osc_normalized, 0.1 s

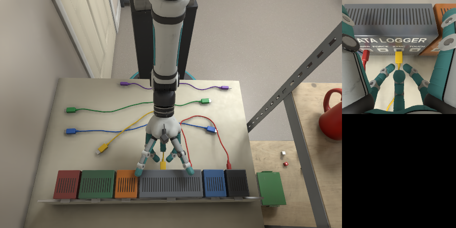R 599 -127 60, 69 -13 -72, -68 -47 -56, 93, tips 0 -125 123, 111 -36 129, 11 15 147, 13 -17 93, -17 -6 147. Base. Camera 768 -174 756, -41 13 -90, 19 98 6

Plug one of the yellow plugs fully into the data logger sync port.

[0.000, 0.000, 0.000, 0.000, 0.000, 0.000, -0.14, 0.000, 0.000, 0.000, 0.000, 0.000, 0.000, -0.036, -0.040, 0.002, 0.000, 0.000, 0.000, 0.043, 0.019, 0.000, 0.000, 0.000, 0.000]
